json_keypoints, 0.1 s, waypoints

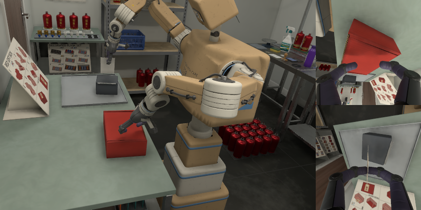R 409 -409 188, 15 -36 -92, 10 93 -35, 0, tips 0 -8 129, 0 4 130. L 391 138 112, 23 -48 -85, 90 43 0, 48, tips 0 33 130, 0 -32 131. Base. Camera 594 970 685, -30 -83 -47, -95 29 10
{"right": {"points": [390.8, -366.2, 298.9, 408.2, -418.6, 191.9, 410.2, -399.9, 185.0], "thumb": [0.0, -8.1, 129.3], "index": [0.0, 3.7, 130.2]}, "left": {"points": [363.7, 195.7, 213.6, 422.0, 153.1, 111.8, 360.4, 123.6, 111.8], "thumb": [0.0, 32.7, 130.0], "index": [0.0, -32.2, 131.1]}, "base": [0.0, 0.0, 0.000]}

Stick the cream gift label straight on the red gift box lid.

{"right": {"points": [379.6, -279.2, 304.4, 414.7, -324.5, 198.4, 410.6, -306.3, 191.2], "thumb": [0.0, 4.9, 119.6], "index": [0.0, -17.7, 112.9]}, "left": {"points": [363.2, 196.1, 213.9, 422.0, 154.0, 112.2, 360.3, 124.1, 112.0], "thumb": [0.0, 32.8, 130.4], "index": [0.0, -32.3, 130.6]}, "base": [0.1, -0.2, 0.000]}
